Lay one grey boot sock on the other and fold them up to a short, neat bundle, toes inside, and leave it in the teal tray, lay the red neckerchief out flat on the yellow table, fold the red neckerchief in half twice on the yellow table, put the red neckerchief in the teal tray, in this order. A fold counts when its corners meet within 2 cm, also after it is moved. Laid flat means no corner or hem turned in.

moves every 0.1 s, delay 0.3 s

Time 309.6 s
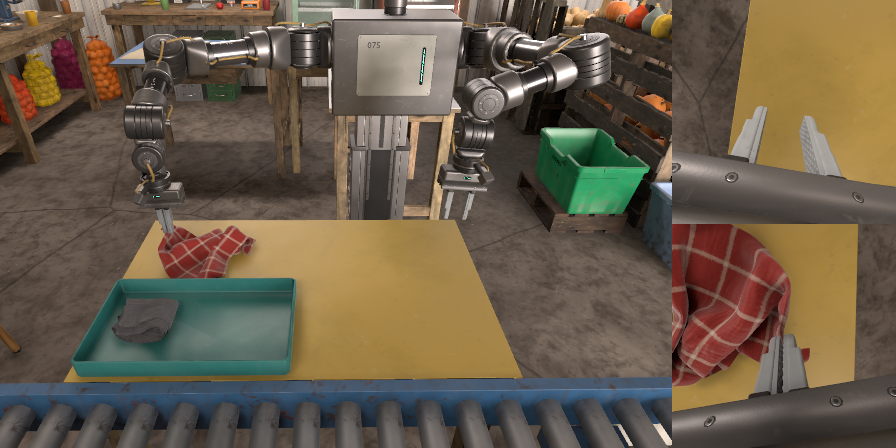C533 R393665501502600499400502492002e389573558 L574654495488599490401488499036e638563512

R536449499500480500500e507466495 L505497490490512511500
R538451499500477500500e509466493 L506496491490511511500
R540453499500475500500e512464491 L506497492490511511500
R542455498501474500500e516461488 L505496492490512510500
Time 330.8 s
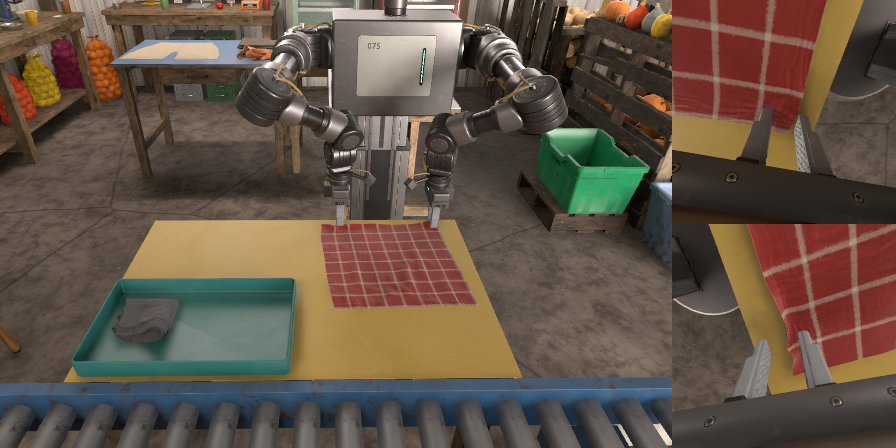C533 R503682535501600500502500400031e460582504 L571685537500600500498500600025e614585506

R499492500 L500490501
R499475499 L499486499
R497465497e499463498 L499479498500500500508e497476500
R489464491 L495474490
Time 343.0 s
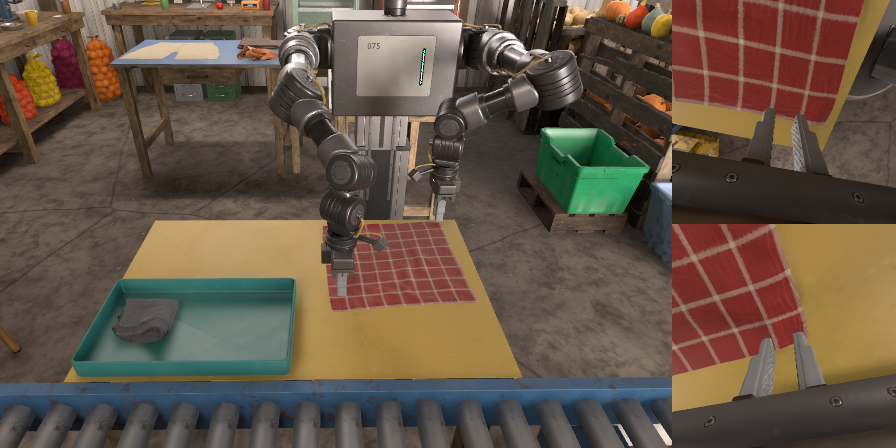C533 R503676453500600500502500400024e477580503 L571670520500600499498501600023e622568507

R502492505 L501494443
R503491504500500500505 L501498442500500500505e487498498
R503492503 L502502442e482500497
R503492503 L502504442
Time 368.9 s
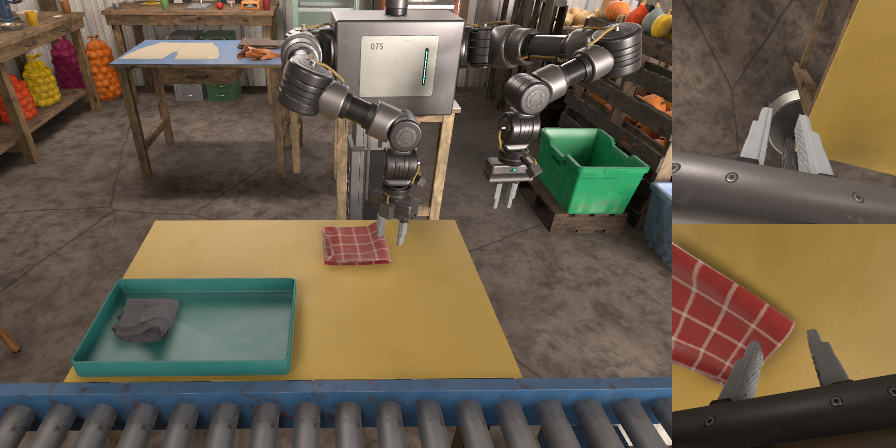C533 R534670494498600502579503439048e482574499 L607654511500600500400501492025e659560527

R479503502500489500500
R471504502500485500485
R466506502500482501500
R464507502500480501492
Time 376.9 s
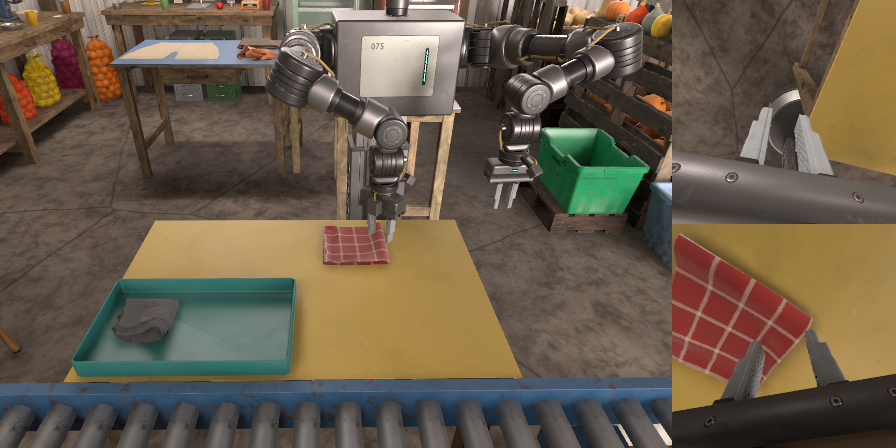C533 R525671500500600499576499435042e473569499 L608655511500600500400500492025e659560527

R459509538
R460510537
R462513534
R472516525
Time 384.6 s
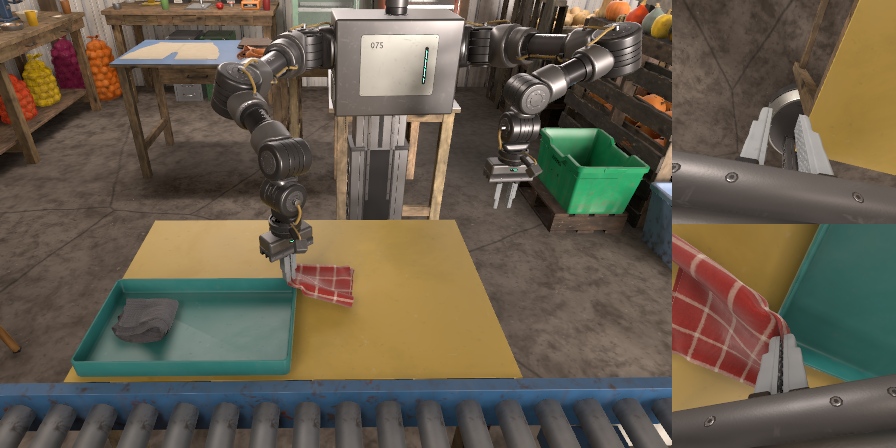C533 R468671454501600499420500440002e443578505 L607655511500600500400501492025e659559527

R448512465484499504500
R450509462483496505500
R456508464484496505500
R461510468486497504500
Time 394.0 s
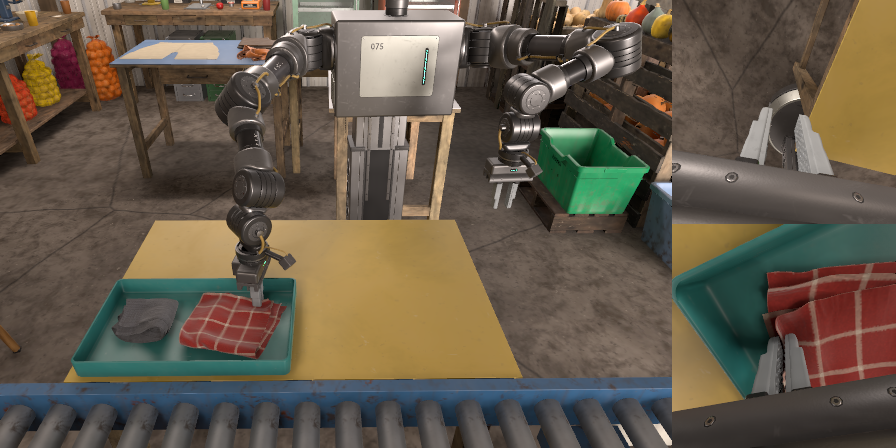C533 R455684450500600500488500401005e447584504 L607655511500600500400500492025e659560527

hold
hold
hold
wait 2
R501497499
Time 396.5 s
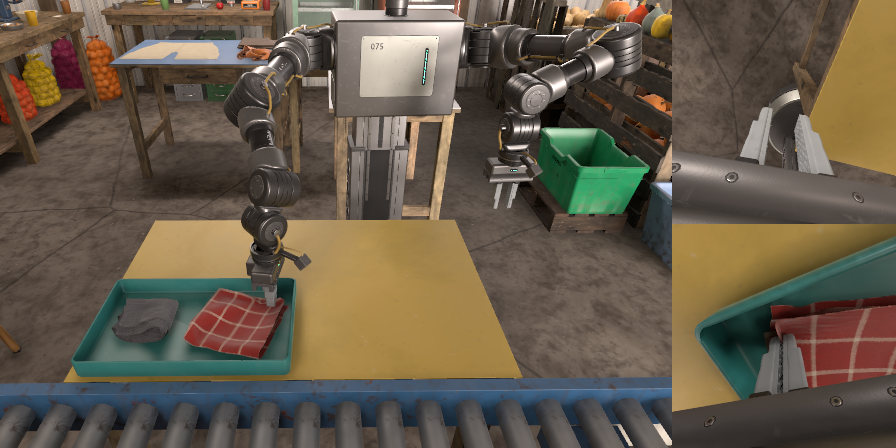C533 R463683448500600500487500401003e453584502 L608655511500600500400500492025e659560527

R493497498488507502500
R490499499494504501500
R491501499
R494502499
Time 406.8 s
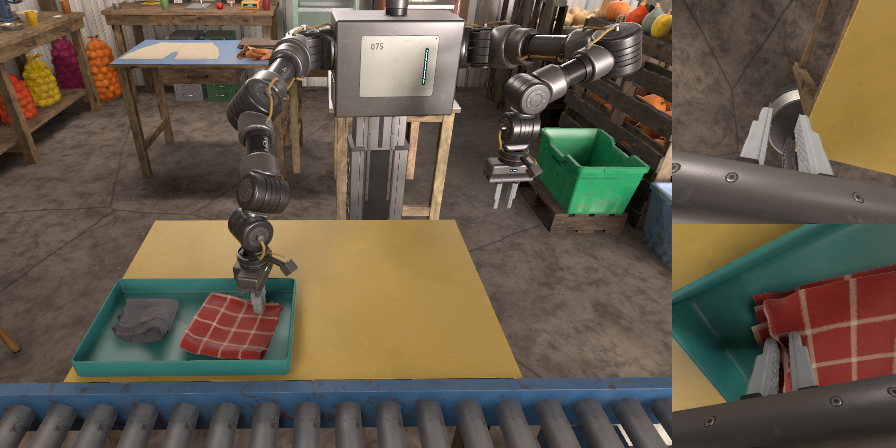C533 R456684445500600500484500401010e454587502 L607655511500600500400501492025e659560527

hold
R500500500500501500495
hold
R500500500500500500500
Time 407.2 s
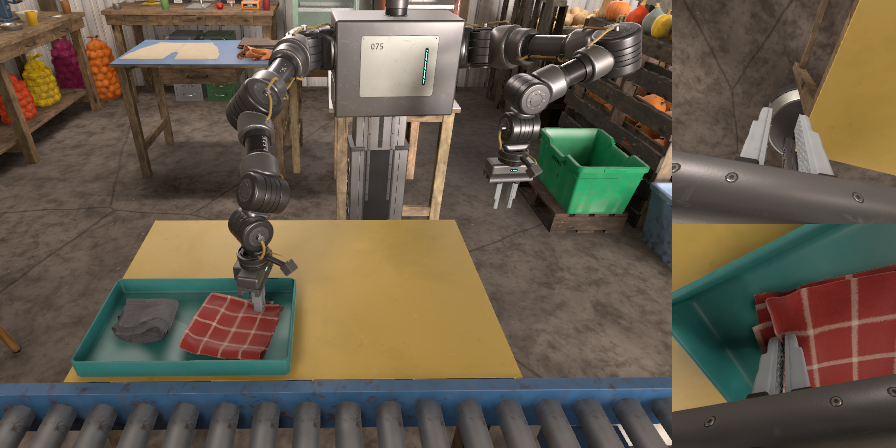C533 R456685446500600500484500401005e453587502 L607655511500600500400501492025e659560527

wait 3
R499499500
R499498499
R497498500
R495498501
R492499502
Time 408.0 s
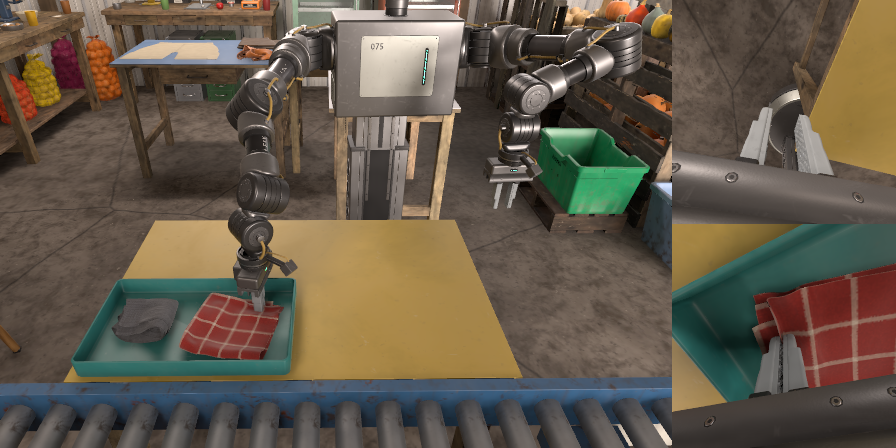C533 R456684445500600500484500401002e453586502 L607655511500600500400501492025e659560527

R492500501
R493500501
R494500501
R496500501
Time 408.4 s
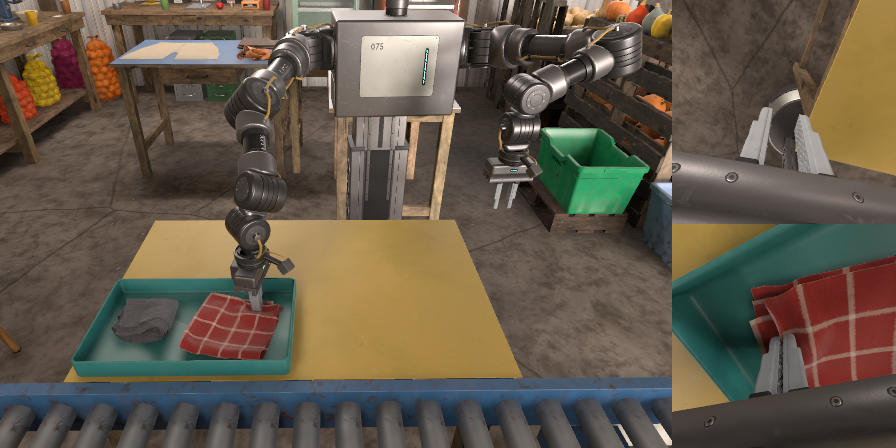C533 R454684446500600500484500401002e452586503 L607655511500600500400500492025e659560527

hold
hold
hold
hold
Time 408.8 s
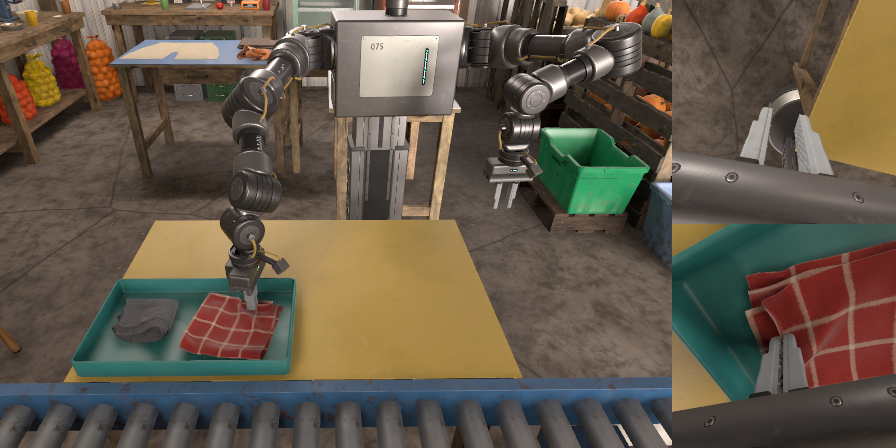C533 R452684446500600500484500401002e451586503 L607655511500600500400501492025e659560527

hold
R500500501501500500511
R499501504504500500500
R500501506507500499519
R501501507509500498500
R502499506508500499509
R502499506505500499500
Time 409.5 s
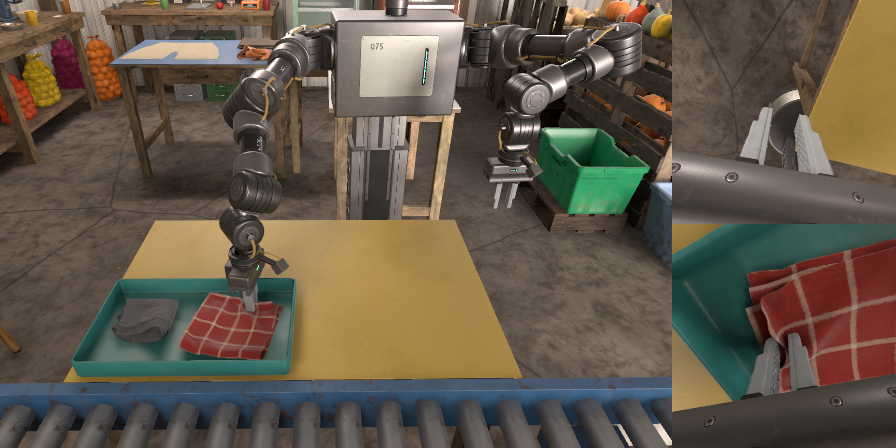C533 R452684447500600503484503401020e455588502 L607655511501600500400501492025e659560527

R501499506501500500500e499501500
R499502505496500501500e476491504
R499502503491500502500e456486508
R500501500488500502500
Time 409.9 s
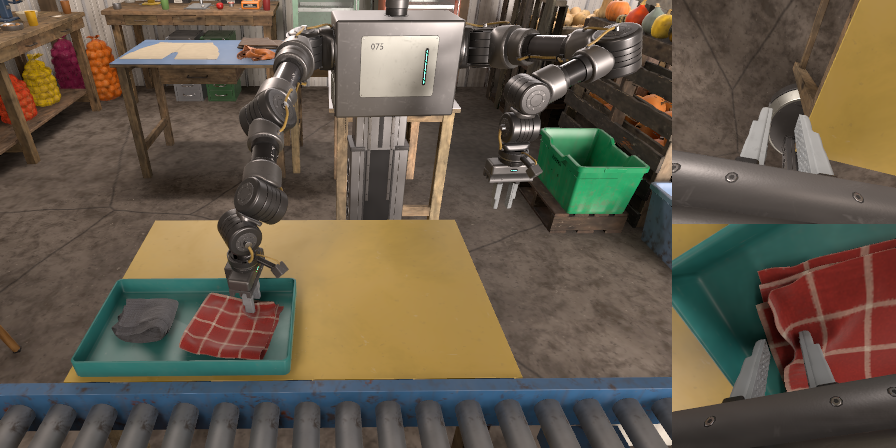C533 R453684449502599512484512402032e460591501 L608655510500600500400500492025e659560527

R500501499487500502495
R501500498491500501500
R501499497496500500490
R501500496500500499500
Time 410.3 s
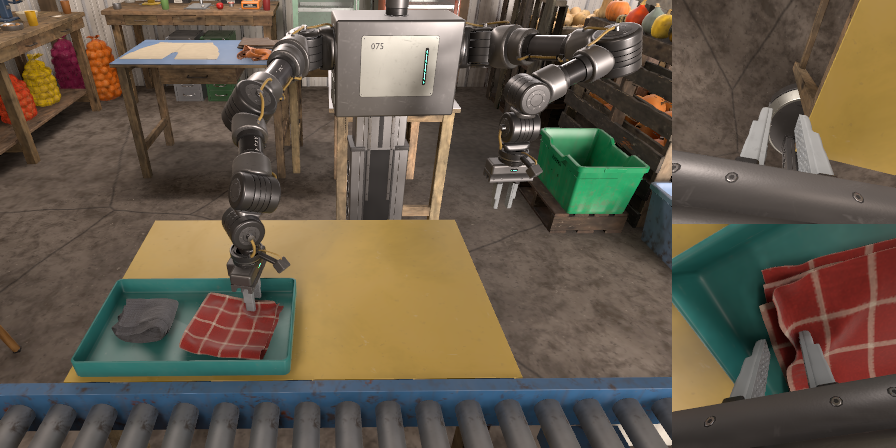C533 R452685450500600500484500401032e443587505 L607655511500600500400500492025e659560527

R500501497503500499494
R498501498506500499500
R499499497507500499494
R500498497506500499500
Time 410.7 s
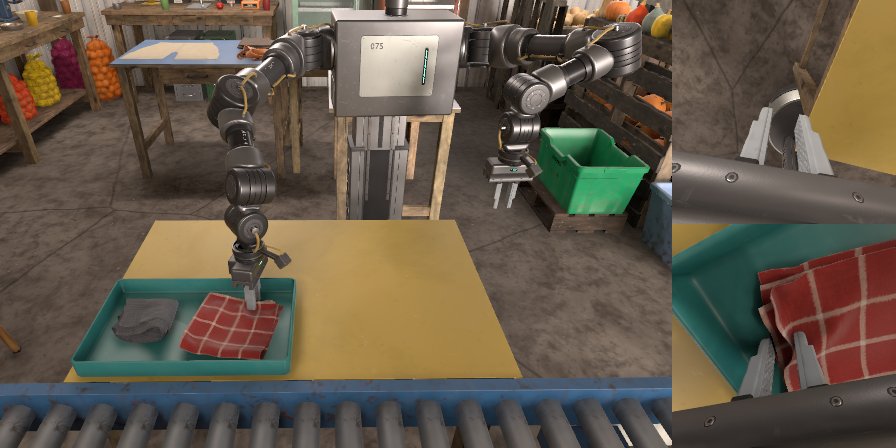C533 R453685449500600495484495401017e443587506 L608655511500600500400500492025e659560527

R501499496503500500497
R500499496
R499500496498500501495
R498500497
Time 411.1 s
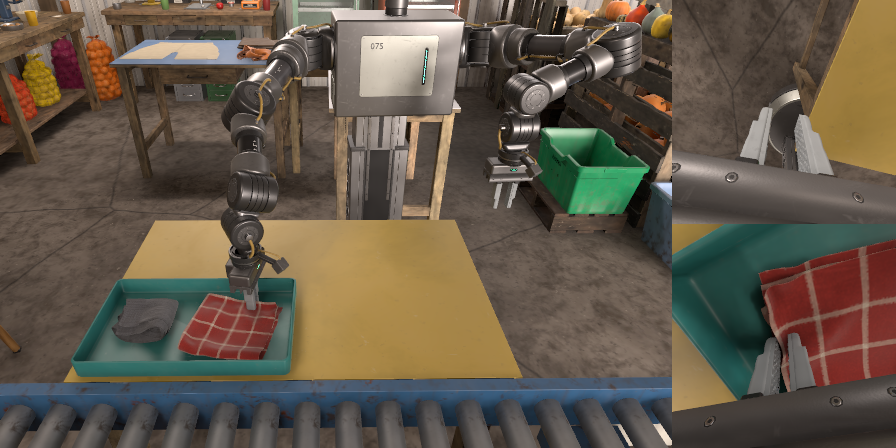C533 R452685448501600503484503401007e453589503 L607655511500600500400501492025e659560527

R499503497497500500500
hold
hold
hold
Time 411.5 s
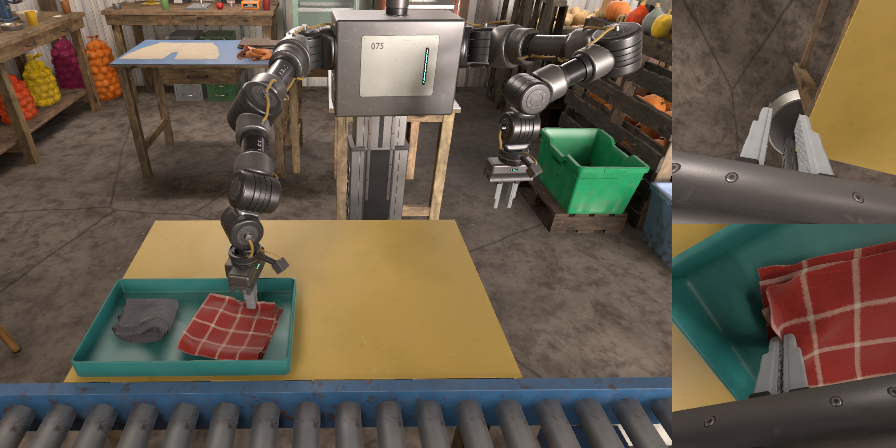C533 R452684446500600501484501401002e453589503 L608654511500600500400500492025e659560527

hold
hold
hold
R501499499
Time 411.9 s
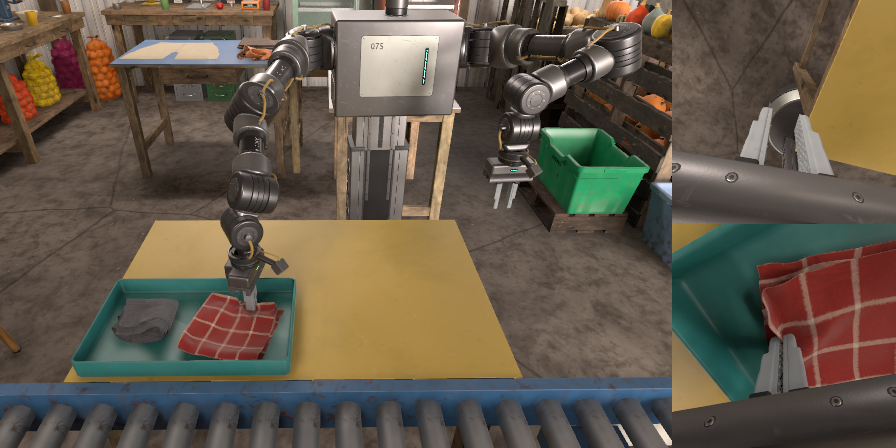C533 R452684446500600500484500401002e452589503 L608655511500600500400500492025e659560527

R501496499
R503494498
R505494497
R507495497
R508497498
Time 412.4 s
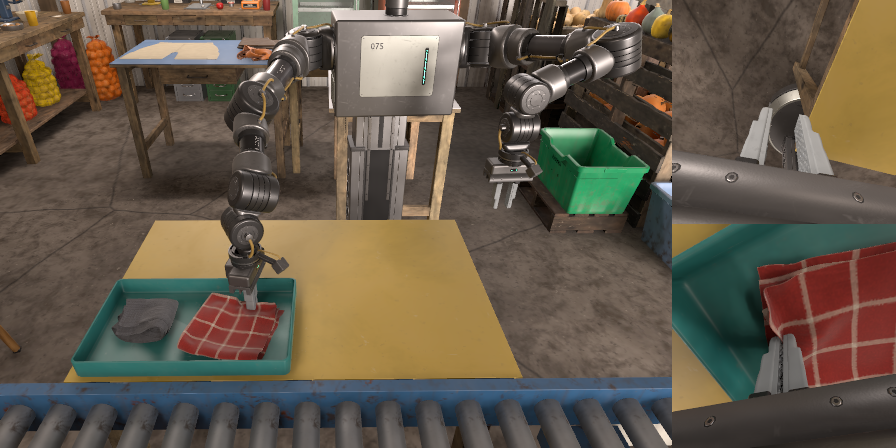C533 R452683445500600500484500401002e452588503 L607655511500600500400501492025e659560527

R508499498
R508500498
R506502499
R504502499
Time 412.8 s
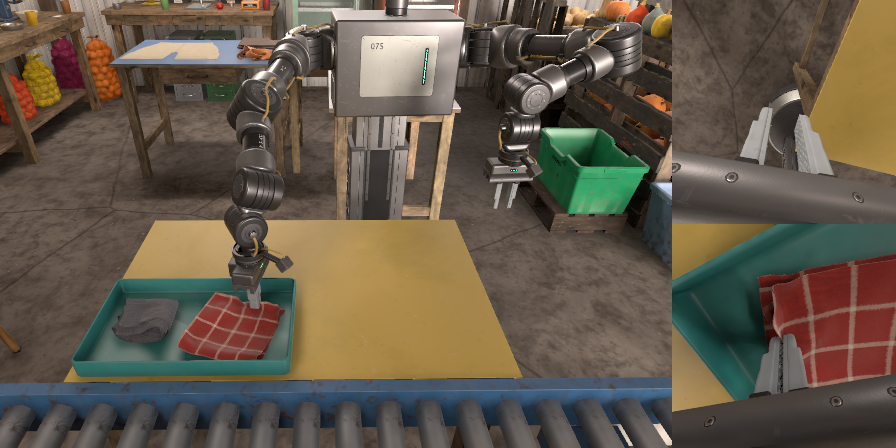C533 R455681444500600500484500401002e454587502 L608655511500600500400501492025e659560527

R502502500
hold
hold
hold
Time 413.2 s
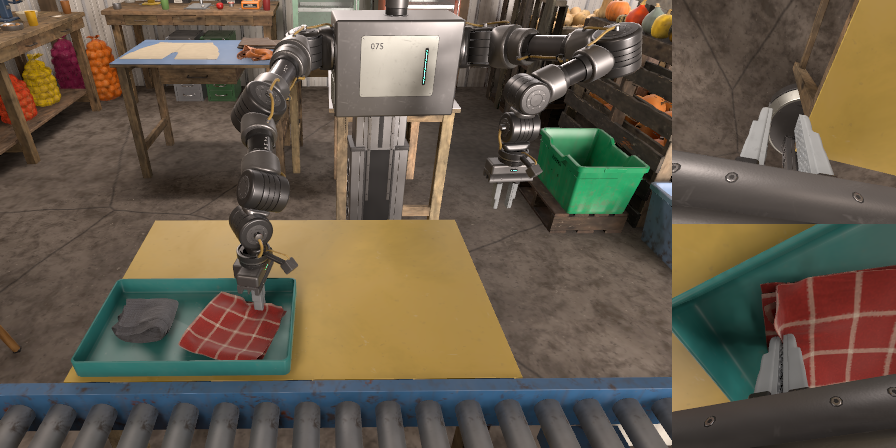C533 R457682444500600500484500401002e456588502 L607655511500600500400501492025e659560527

R502499499
R504499498
R506500498
R505502499
R503504500
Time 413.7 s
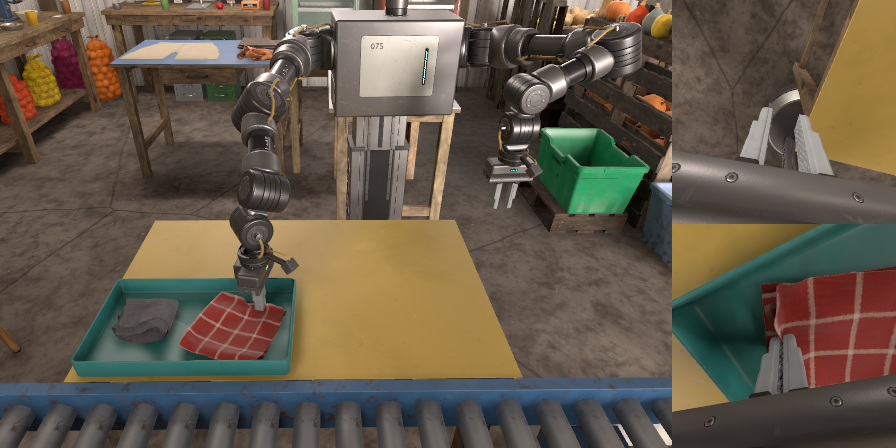C533 R458682444500600500484500401002e457588502 L607655511501600500400501492025e659560527

R501506500
R500506500
R500505500
R499504501
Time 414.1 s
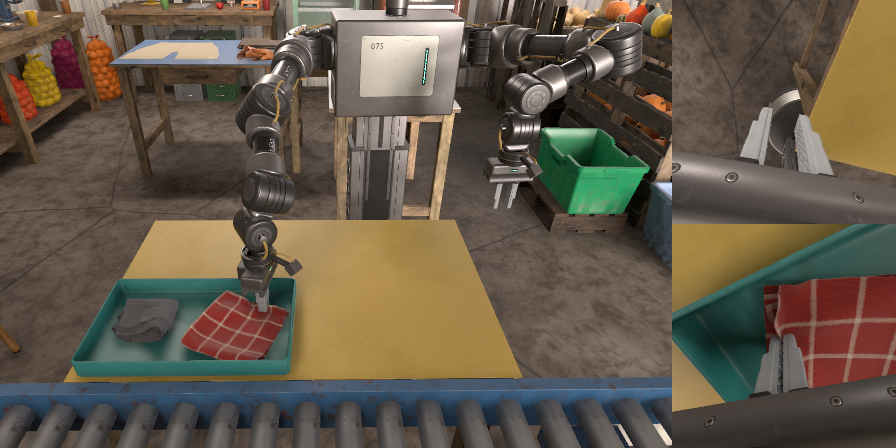C533 R459683443500600500484500401002e459590501 L607655511500600500400500492025e659560527

R496503501
R494503502
R491503502
R491502502
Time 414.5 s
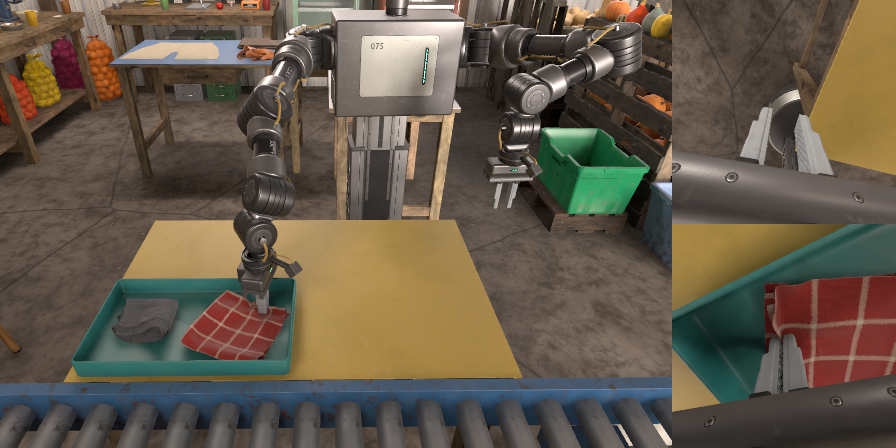C533 R459684443500600500484500401002e459590502 L608655511500600500400500492025e659560527

R491502502501500500511
R495502505504500500500
R498501507506500499519
R501499507506500499500
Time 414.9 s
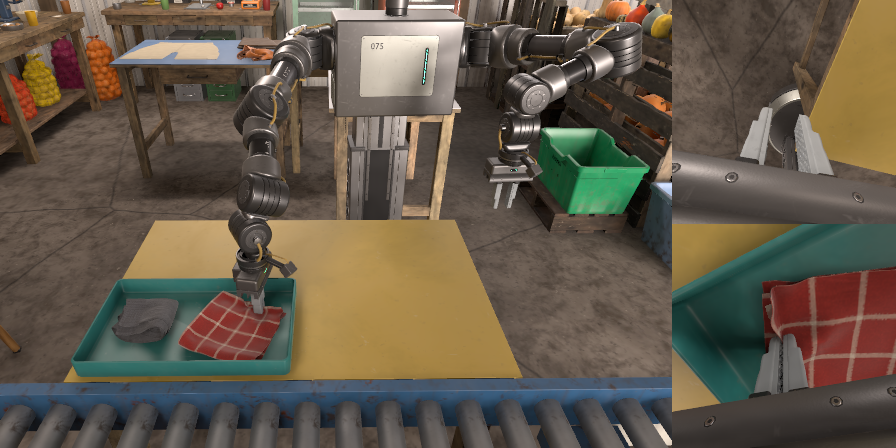C533 R456685444501600500484500401004e457590502 L607655511500600500400500492025e659560527

R501499506505500499508
R501499506504500500500
R501499505503500500500
hold
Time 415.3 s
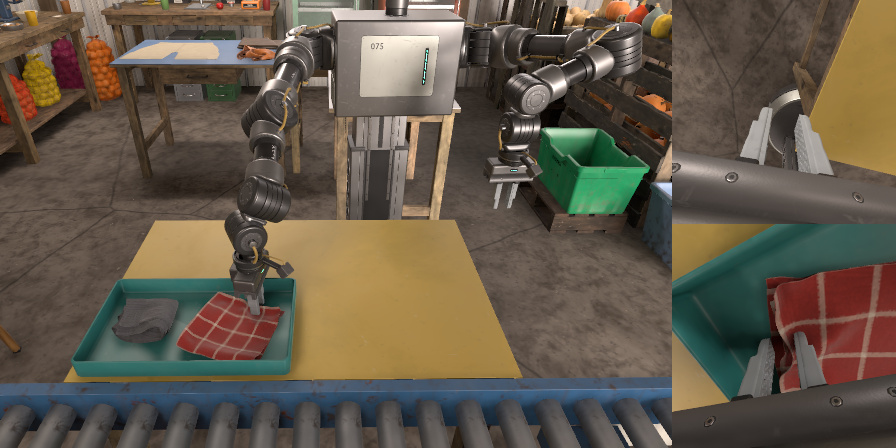C533 R455685447502600507484508402031e463593501 L608655511500600500400500492025e659560527

hold
R500500501
hold
hold
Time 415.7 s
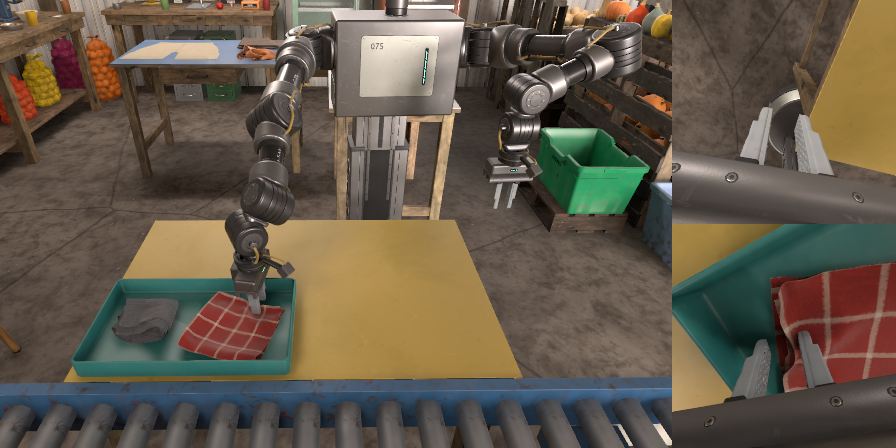C533 R456684448502599510484510402031e464594501 L607655511500600500400501492025e659560527

hold
R499503500498500500494
R499502498495500501487
R499501496
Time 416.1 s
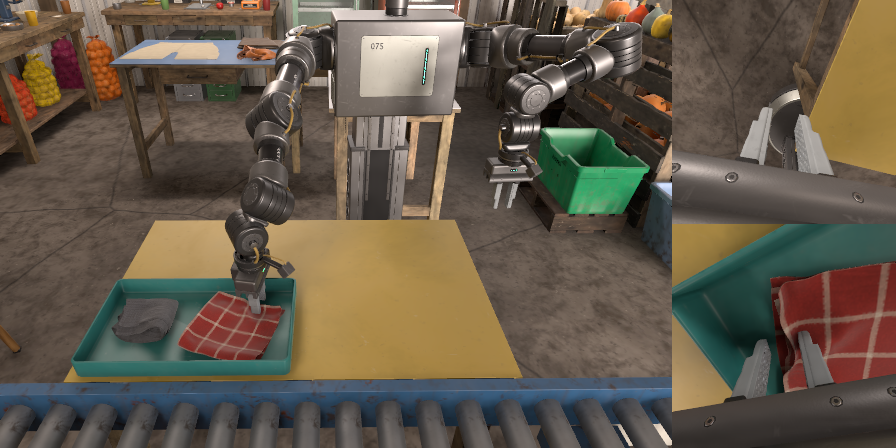C533 R456684448502599510484510402031e464594501 L607655511500600500400501492025e659560527

R499501495498500500483
R500501495
R500500496500500500497
R500500496498500500500
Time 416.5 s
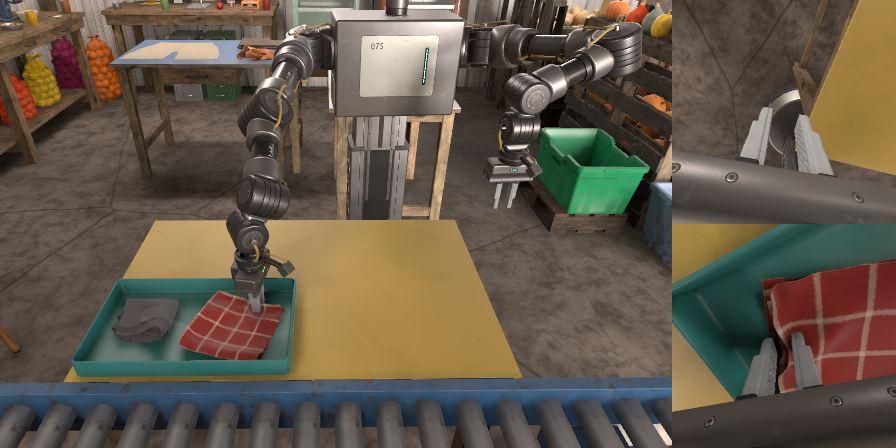C533 R455685447501600505484506401009e460592502 L607654511501600500400501492025e659560527

R499500496497500501495
R498500497496500501500
R499499497497500500500
R500497498498500500500
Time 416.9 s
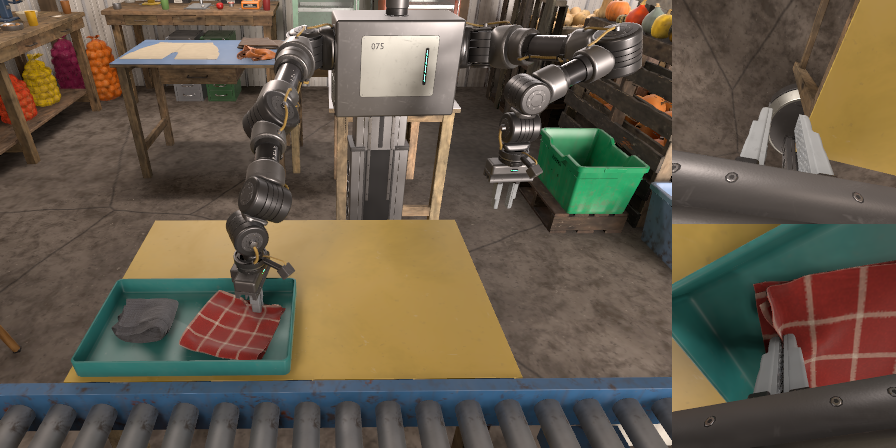C533 R455685445501600503484504401002e461593502 L608655511500600500400500492025e659560527

R501496498
R502494499
R503494499
R505495499
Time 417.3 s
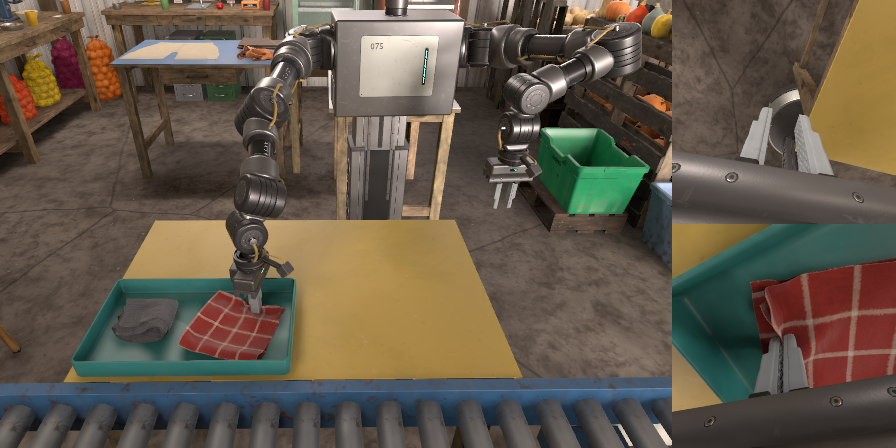C533 R455684444500600501484501401002e457591502 L607655511500600500400501492025e659560527

R506498499
R505502499
R504505500
R502506500
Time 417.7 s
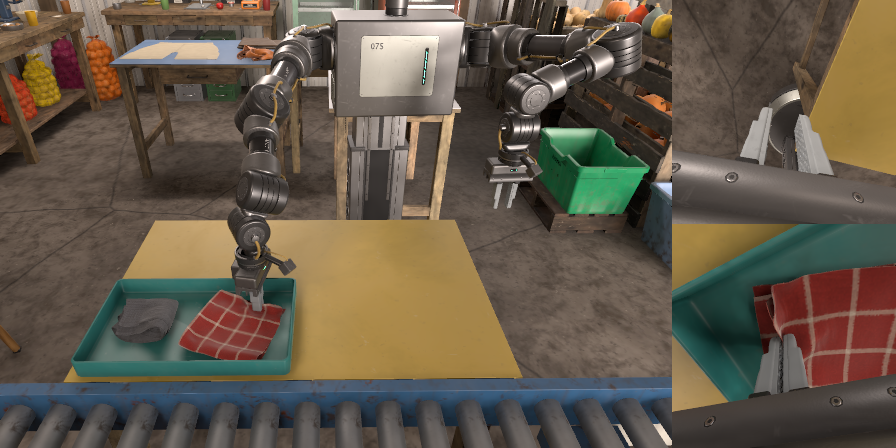C533 R457682444500600501484501401002e458590502 L607655511501600500400501492025e659560527

R500505500
R499503500499500500500
hold
hold
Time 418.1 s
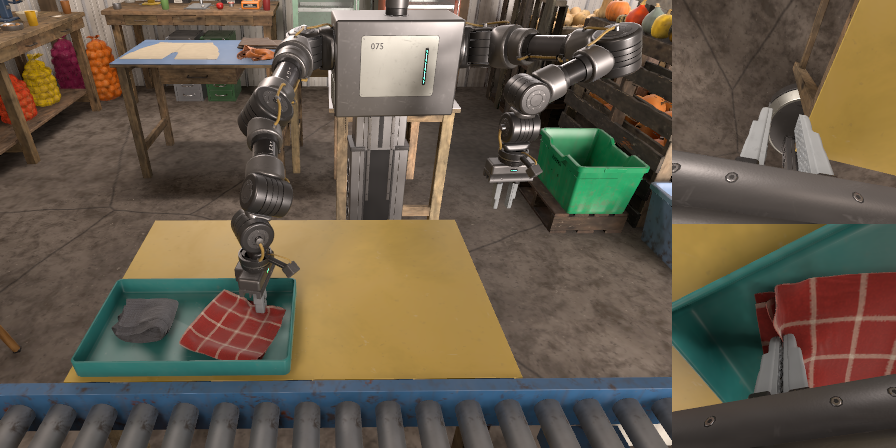C533 R458684444500600501484501401002e460591502 L607655511500600500400501492025e659560527

hold
hold
R501500502500500500510
R502500505500500500518
R502499505
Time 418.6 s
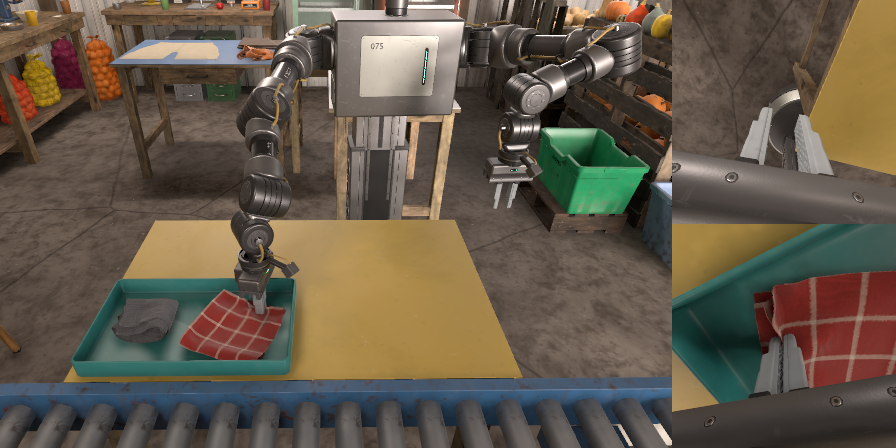C533 R457685444500600500484500401002e459591502 L607655511500600500400501492025e659560527

R501497504
R500492503
R501487501500501500496
R503483496501507500500
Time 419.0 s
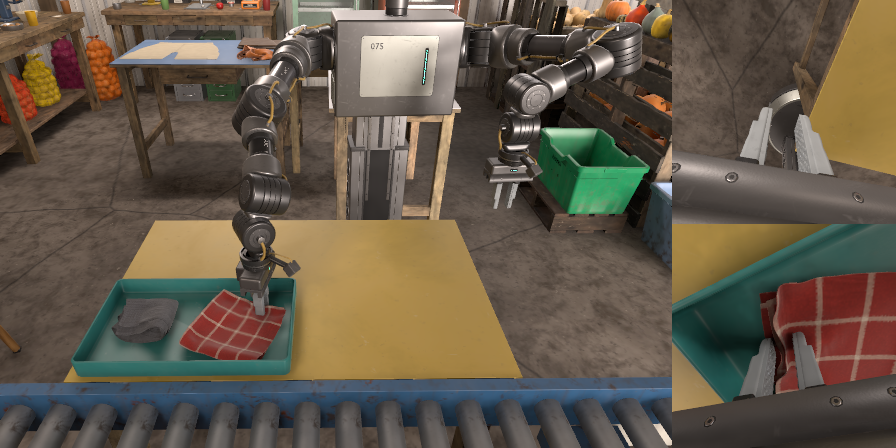C533 R458684445500600500484500401020e455590502 L607655511500600500400501492025e659560527

R506484491502512500492
R512490487502511500500e549512493
R516496484e556520496
R519500484e546519499
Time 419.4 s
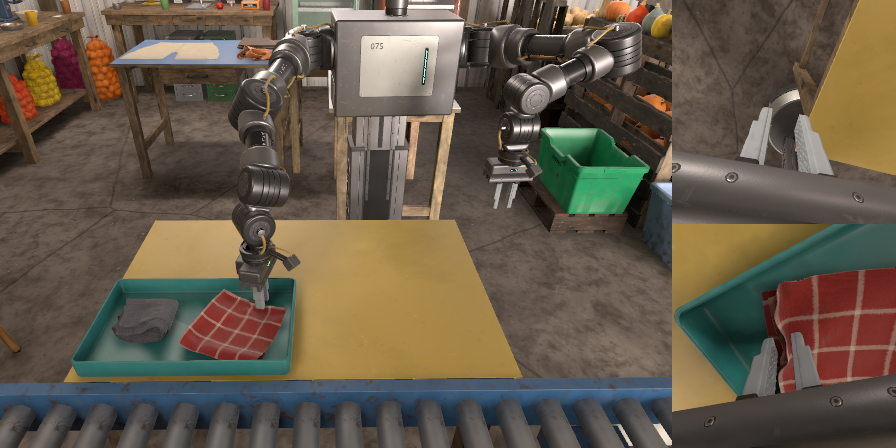C533 R459679444500600501476501403012e457587501 L607654511501600500400501492025e659560527

R517501486500499500500e525509500
R511502494e509502500
R504502498501500499500e501500500
Re499500500
